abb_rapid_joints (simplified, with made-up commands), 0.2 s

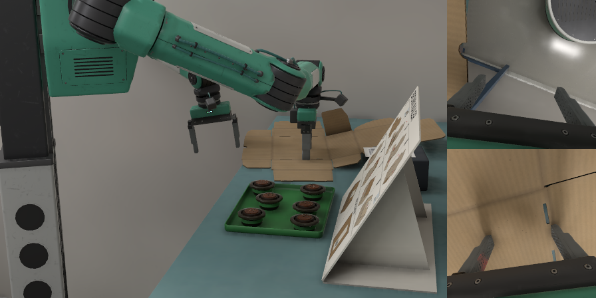R joints 64 -1 -84 65 -116 84 -95, 593 108 895, 0 0 -100, -33 -95 0, 91. L joints 33 64 -72 128 44 -73 -39, 375 276 874, 14 -4 -99, -96 25 -14, 110. Torso joints 765. Base. Camera 38 -1740 1475, 17 94 -29, 98 -18 -2
T_ROB_R: MoveAbsJ [63.6,-1.3,-84.4,64.8,-116.5,84.2,-94.9], v10, fine, tool0;
T_ROB_R: g_MoveTo 90.9;
T_ROB_L: MoveAbsJ [33.0,64.1,-71.9,128.4,43.9,-73.0,-38.7], v10, fine, tool0;
T_ROB_L: g_MoveTo 109.6;
Set_torso [764.6];
Set_base [0.0,0.0,0.0];

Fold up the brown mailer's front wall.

T_ROB_R: MoveAbsJ [62.2,-1.4,-85.0,63.1,-117.4,82.1,-94.8], v50, fine, tool0;
T_ROB_R: g_MoveTo 91.0;
T_ROB_L: MoveAbsJ [29.9,64.3,-72.6,127.2,36.2,-67.1,-36.8], v150, fine, tool0;
Set_torso [763.1];
Set_base [0.0,0.1,0.0];
